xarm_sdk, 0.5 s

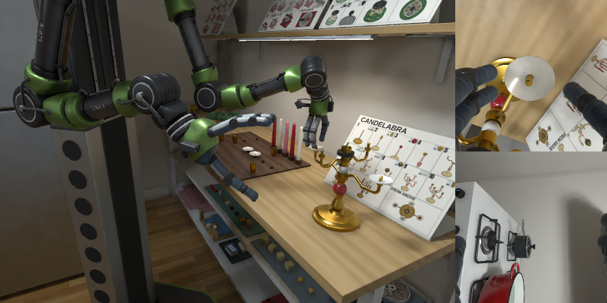R 437 -286 342, 97 -18 -14, 14 -2 99, 126, tips 0 -75 146, 12 74 147, -12 74 147. L 564 208 227, 1 -4 -100, 46 89 -3, 64, tips 0 41 145, 12 -40 146, -12 -40 146. Base. Camera 504 -754 535, -23 90 -36, 97 25 0
right.set_servo_cartesian([436.9, -285.7, 342.3, 97.9, 0.2, 79.5])
right.set_gripper_position(850)
right.move_thumb(0.0, -74.9, 145.6)
right.move_index(11.5, 73.7, 146.7)
right.move_middle(-11.5, 73.7, 146.7)
left.set_servo_cartesian([563.9, 207.7, 227.4, -178.5, 1.5, 152.6])
left.set_gripper_position(430)
left.move_thumb(0.0, 40.7, 144.9)
left.move_index(11.5, -40.3, 146.2)
left.move_middle(-11.5, -40.1, 146.4)
base.move(0.0, 0.0, 0.0)

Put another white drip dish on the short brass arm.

right.set_servo_cartesian([436.7, -285.8, 342.3, 97.9, 0.2, 79.5])
right.move_thumb(0.0, -74.8, 145.6)
right.move_index(11.5, 73.6, 146.8)
right.move_middle(-11.5, 73.6, 146.8)
left.set_servo_cartesian([505.5, 282.5, 222.3, -178.8, 1.2, 154.4])
left.set_gripper_position(433)
left.move_thumb(0.0, 40.6, 144.9)
left.move_index(11.5, -40.7, 146.2)
